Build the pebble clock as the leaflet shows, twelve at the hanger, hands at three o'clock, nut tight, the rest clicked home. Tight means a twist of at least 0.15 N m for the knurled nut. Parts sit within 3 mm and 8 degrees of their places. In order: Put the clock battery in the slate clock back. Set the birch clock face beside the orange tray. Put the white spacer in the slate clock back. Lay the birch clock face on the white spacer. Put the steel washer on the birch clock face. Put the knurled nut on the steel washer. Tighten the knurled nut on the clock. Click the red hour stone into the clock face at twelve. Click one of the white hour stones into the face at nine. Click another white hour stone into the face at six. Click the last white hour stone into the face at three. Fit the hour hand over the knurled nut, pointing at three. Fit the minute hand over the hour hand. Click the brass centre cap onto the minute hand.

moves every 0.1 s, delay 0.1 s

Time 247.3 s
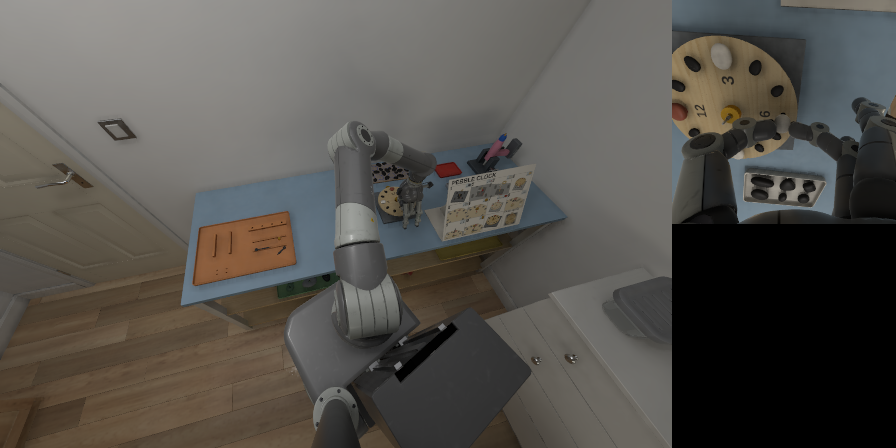C557 R584714419499600499523499403014t500479658i530596676m500516660r470595676e513592377 E466557

R500504500
R500503500
hold
R500502500
R500503500
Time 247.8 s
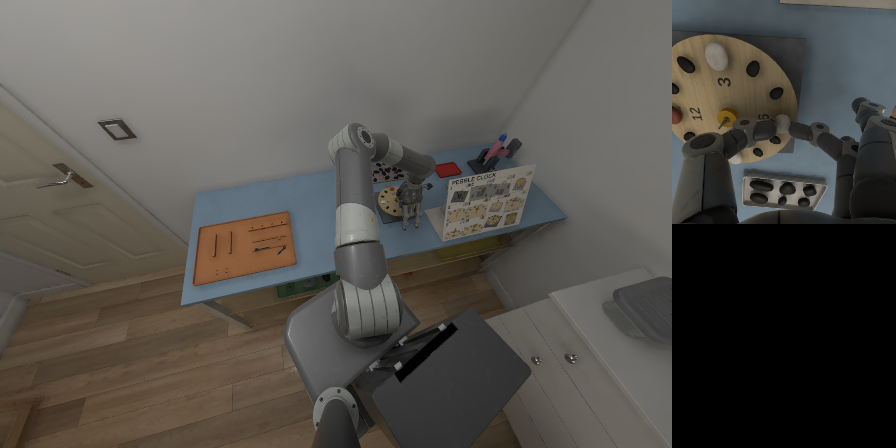C557 R584716419499600499523499403014t500479658i530596676m500516660r470595676e513593378 E466557

R500504500
R500504500
hold
R500501500
hold
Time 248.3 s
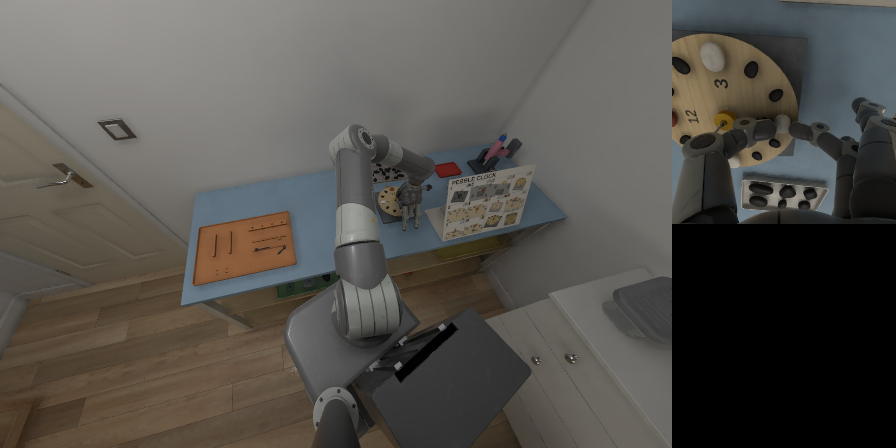C557 R584718419499600499523499403014t500479658i530596676m500516660r470595676e514595378 E466557

hold
Rt500508496i500501500m500487493r500501500
Rt500510495i500500499m500485491
R500501500i500499500m500484491r500499500
R500502500
R500503500
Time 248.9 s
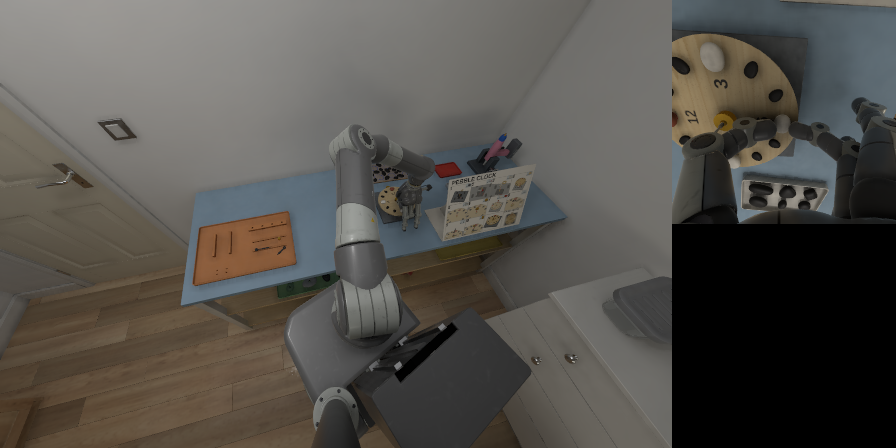C557 R584718420499600499523499403014t500479659i530595676m500516660r470596676e514595378 E466557

R500505500
R499506500
R499507500
R499508499
R500508499
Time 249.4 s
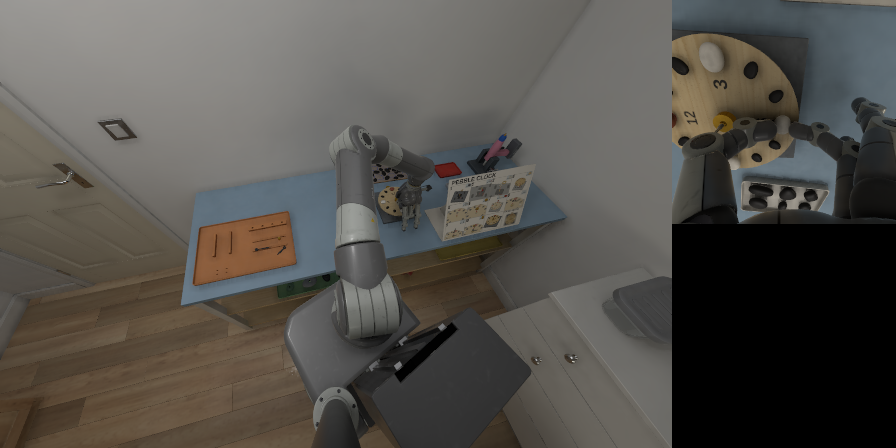C557 R585719420500600499523500403013t500479658i530595676m500516660r470595676e514595378 E466557

R500509499
hold
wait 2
R500504500
R500501499
R500499500
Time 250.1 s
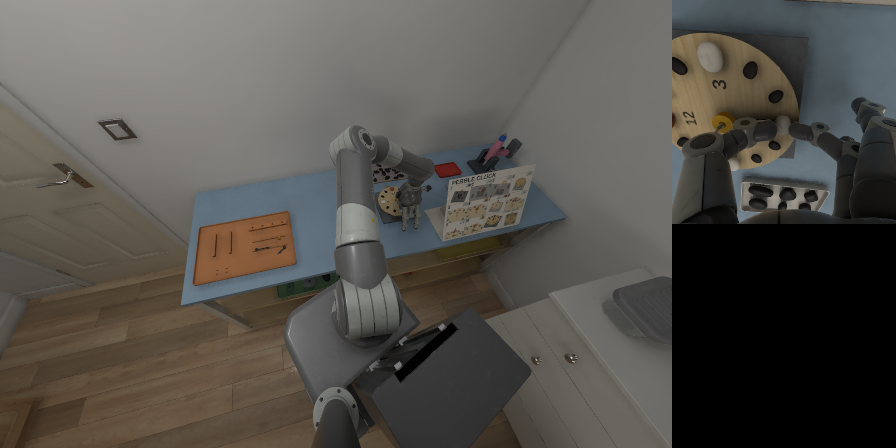C557 R584719420499600499523499403013t500480657i530595676m500516660r470595676e514595378 E466557

R500497500
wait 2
Rt500507497m500488493
Rt500502499m500496498
Rt500499500m500501500
Rt500497500m500502500
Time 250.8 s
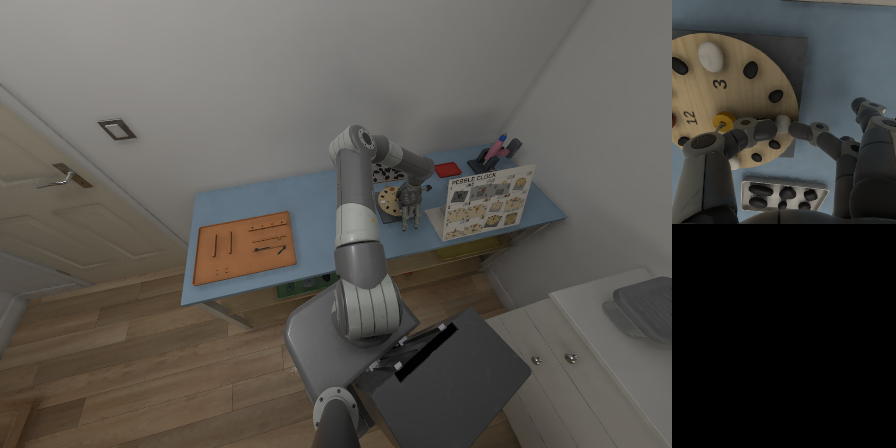C557 R584719419499600499523499403013t500479658i530595676m500516661r470595676e514595378 E466557

Rt500496500m500503500
Rt500495500m500505500
Rt500489501i500514493m500512500r500514493
Ri500517491m500512499r500517491
Rt500493500i500516490r500517490
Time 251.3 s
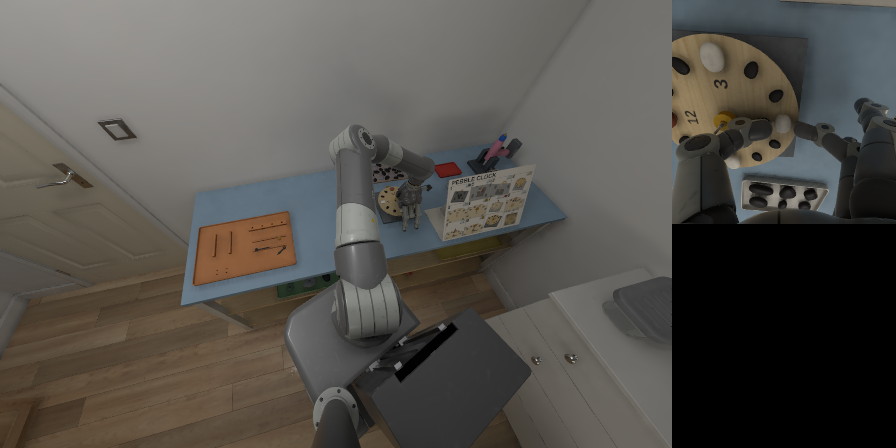C557 R584718420499600499523499403030t500472659i530602673m500524661r470602673e514595378 E466557

Ri500516489r500516489
Rt500499499i500513490r500513490
Ri500509493r500509493
R500498500i500503497
R500493500i500505496r500502498
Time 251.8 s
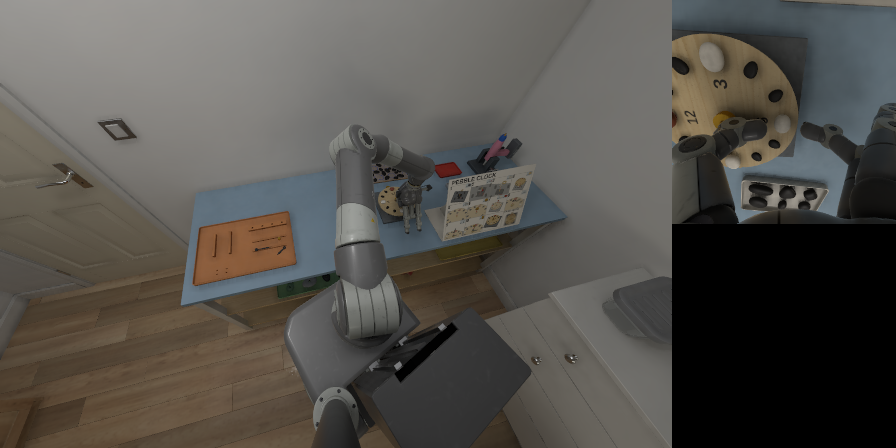C557 R584718419499600499523499403040t500467658i530621660m500531660r470623658e514595378 E466557

R500486500
R500480499i500503497
R500477499r500501499
R500478500
R500481501
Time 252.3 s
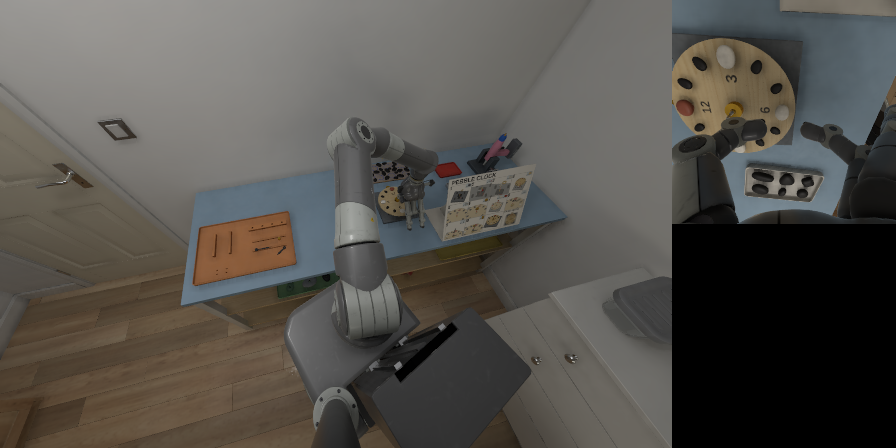C557 R584710419500600499523499403040t500467658i530625657m500531660r470624657e513589377 E466557

R500489500
hold
hold
hold
R489499496500499500500t500495503m500508506
R478497492500497500500t500490512m500512516
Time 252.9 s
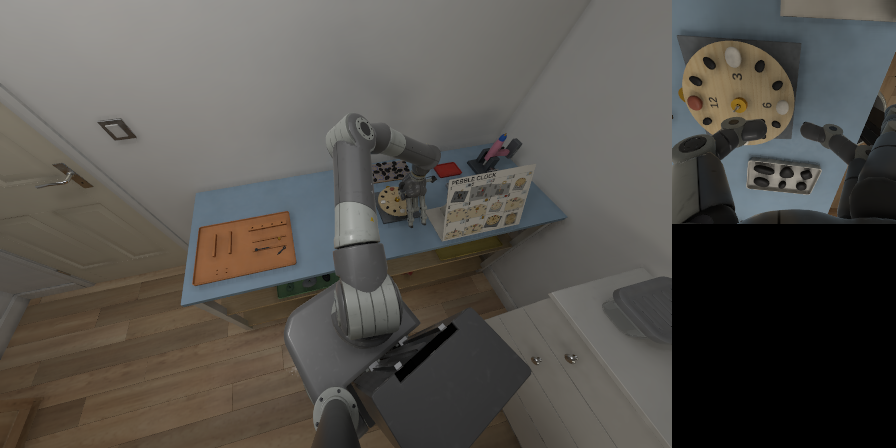C557 R585705419499600499523499403040t500467658i530625657m500531660r470624657e512586375 E466557

R467496489500495500500t500484517m500512514
R460495487499492500500m500509510
R455495484499490499500m500506504
R452495483498489499500e462483483
R451495483498488500500e463485482
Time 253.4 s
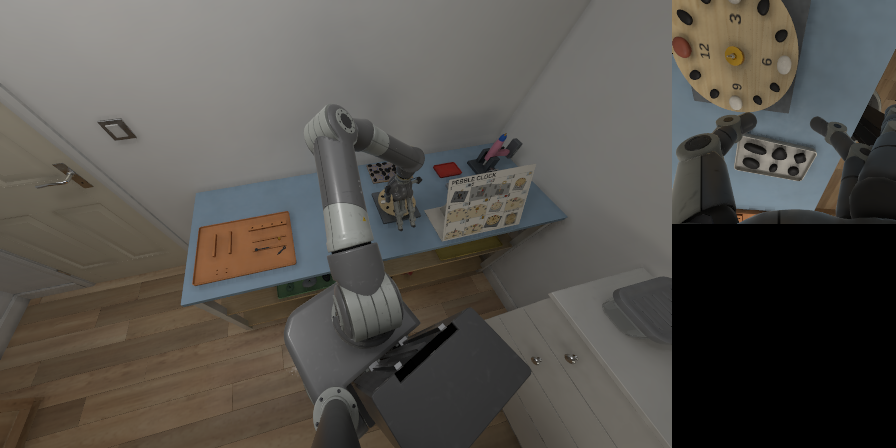C557 R569703414500600499533499405072t500451675i530625657m500546677r470624657e497577370 E466557

R451495483498487500500e466483480
R451497483498486499500
R451498483498485499500t500500499
R451498482498484500500t500499500
R451499482498484500500t500499500
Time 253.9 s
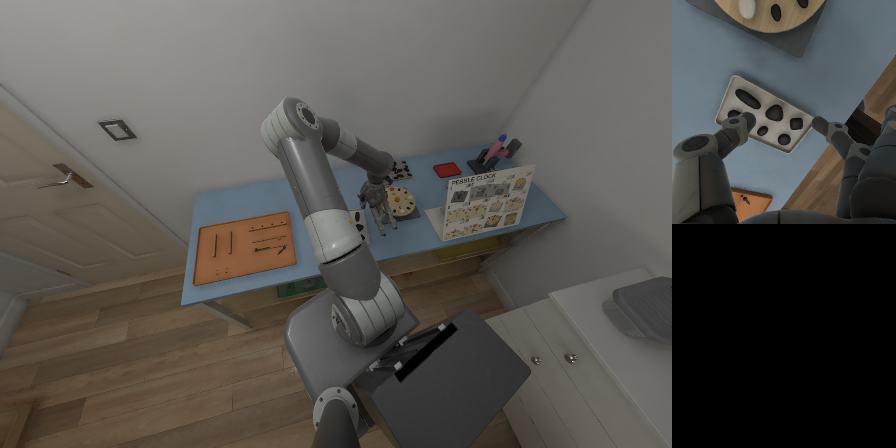C557 R538701403502600497558496418075t500450676i530625657m500548678r470624657e478568358 E466557

R451500483499484499500
R451500483499484499500
R451500482498484499500
R451501482498484499500
R451502483499485499500
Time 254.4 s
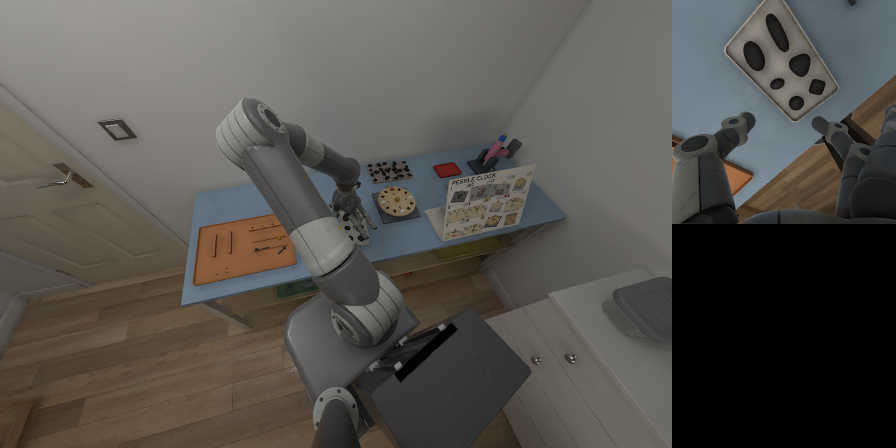C557 R511700393506600496580493441076t500449676i530625657m500548678r470624657e464561342 E466557

R451504483499485499500
R451506483499485499500
R452509483500486499500
R452511483500487499500
R453513483499488499500
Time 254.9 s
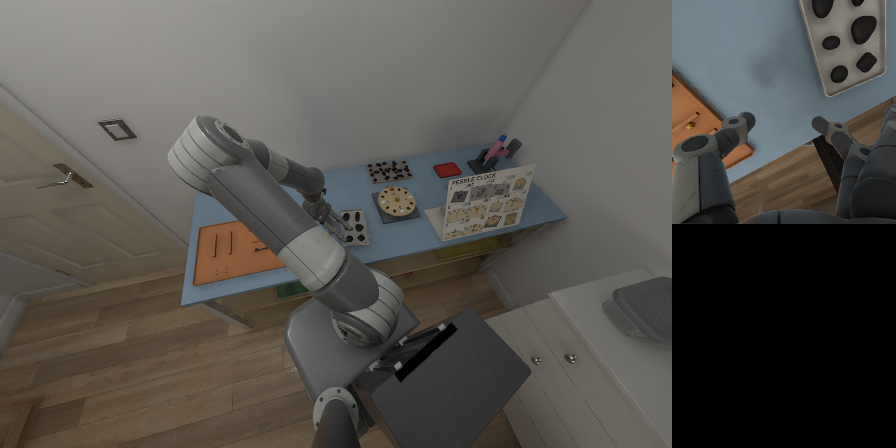C557 R483703383509600497594490467076t500449676i530625657m500548678r470624657e451559326 E466557

R456513484499490499500
R459513485500491500500
R465512488500493500500
R472511490500495500500
R481512493
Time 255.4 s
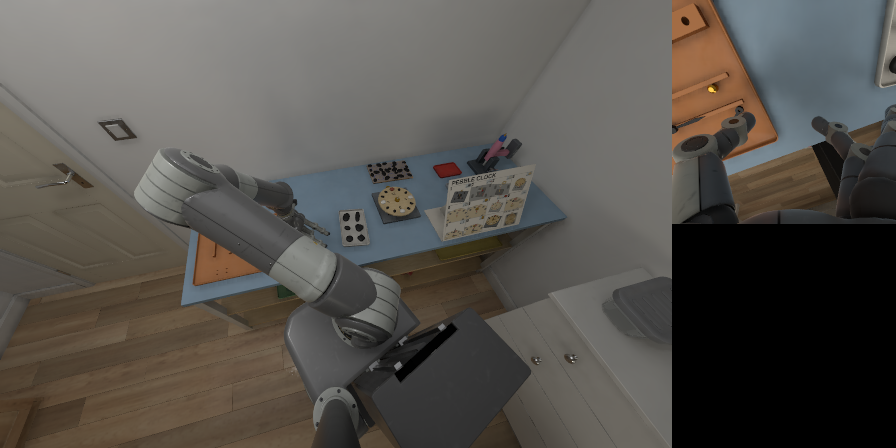C557 R460710375512599498598488485076t500449676i530625657m500548678r470624657e441565315 E466557

R489511496500499501500
R495506499
hold
R500500500500500500500
hold
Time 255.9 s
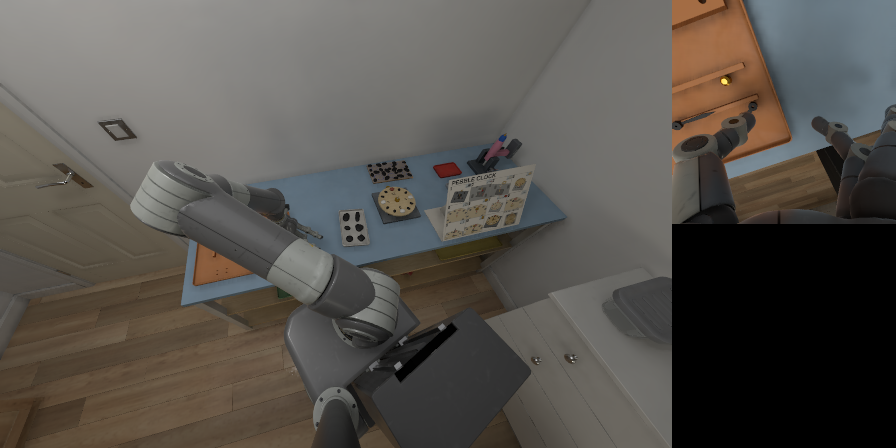C557 R454715372512599498599488488076t500449676i530625657m500548678r470624657e439568313 E466557

R500501500
R500504500
R500508501
R499511501
R499512501
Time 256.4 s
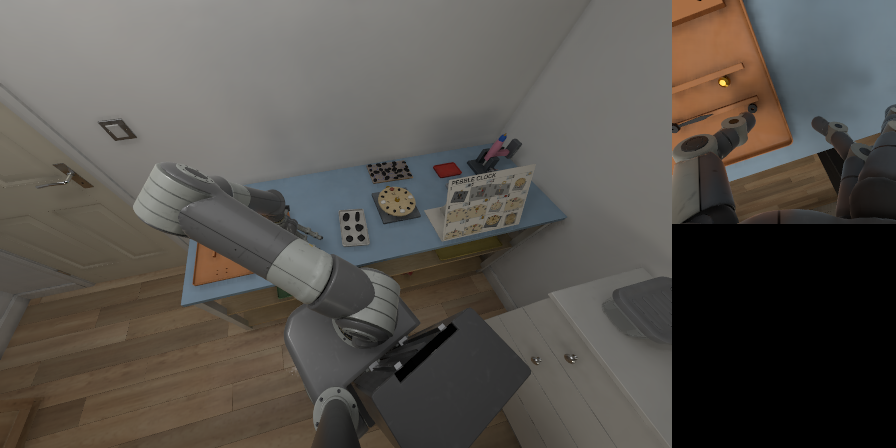C557 R454717373512599498599488488076t500449676i530625657m500548678r470624657e438570314 E466557

R500511501
R500509500
R500507500
R501505500
R500503500
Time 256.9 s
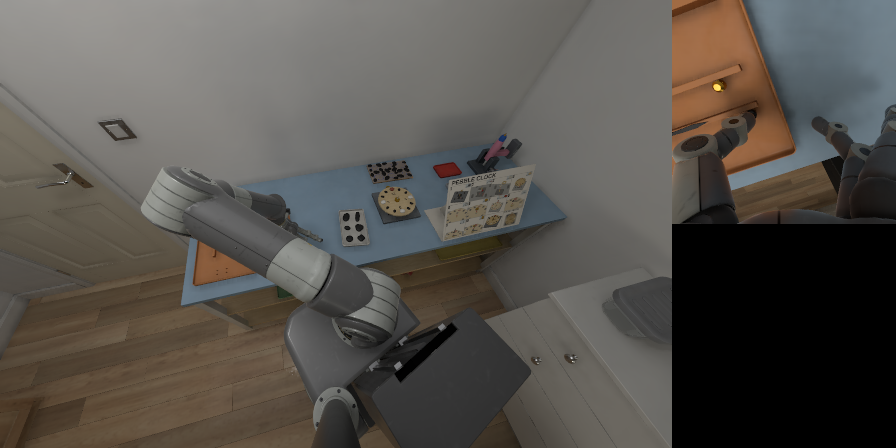C557 R454723373512599498599488488076t500449676i530625657m500548678r470624657e437574316 E466557

hold
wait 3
R499500498t500499501
R497500496
R496500493
R495500491
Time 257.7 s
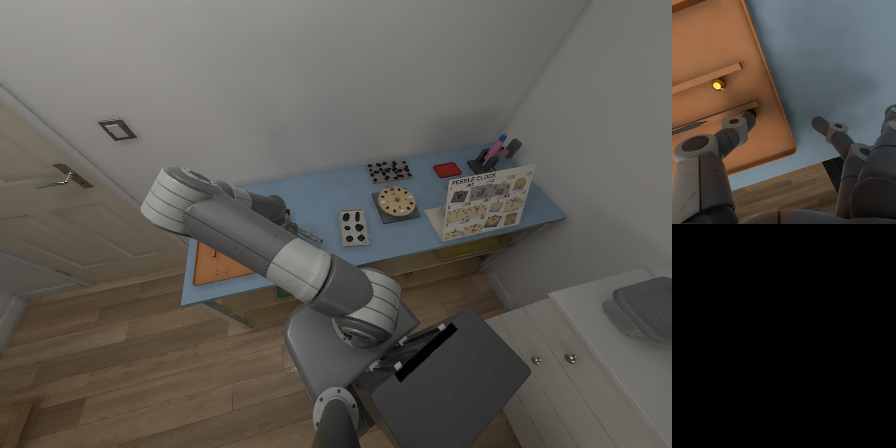C557 R453723372511599498599488488076t500449676i530625657m500548678r470624657e437574316 E466557

R494501490
R494501490
R494500490
R495500491
R496501493
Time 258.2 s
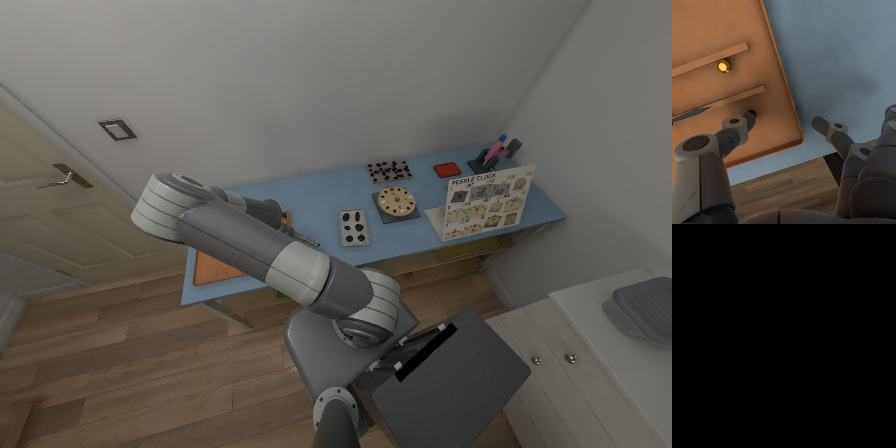C557 R450723367511599498599489488076t500449676i530625657m500548678r470624657e436573311 E466557

R497501494
R498500497500500499500t500500499
R499500499
R500498500
R501495500
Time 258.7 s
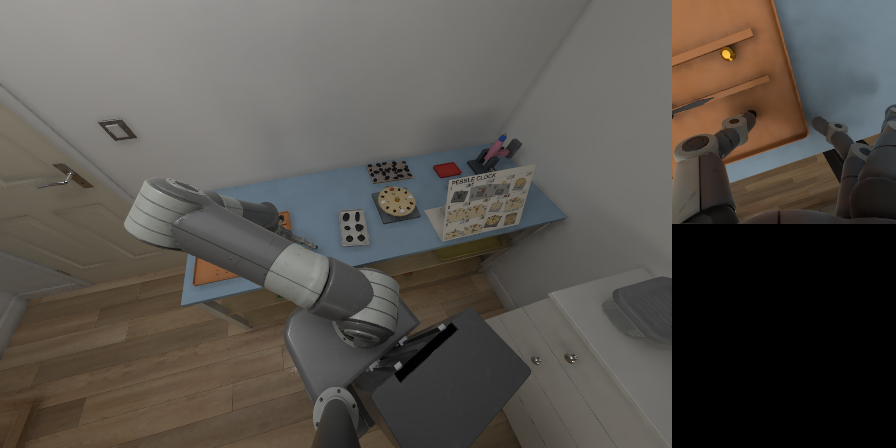C557 R448723364512599499598488488076t500449676i530625657m500548678r470624657e435573309 E466557

R501491500
R500490500
R499493500
hold
hold
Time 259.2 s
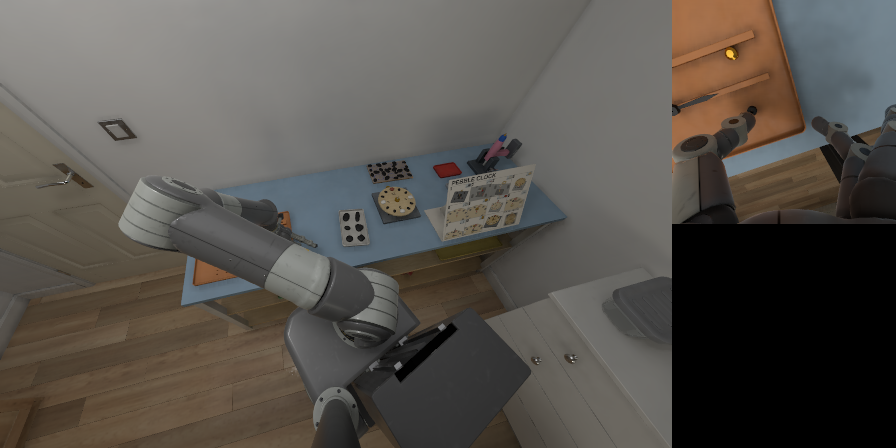C557 R448719364512599499598488488076t500449675i530625657m500548678r470624657e436570307 E466557

hold
R499498501t500507493m500492491
R498496501500500501500t500511487m500488485
R495497501t500513484m500487485
R493498501500500502500t500511488m500489491
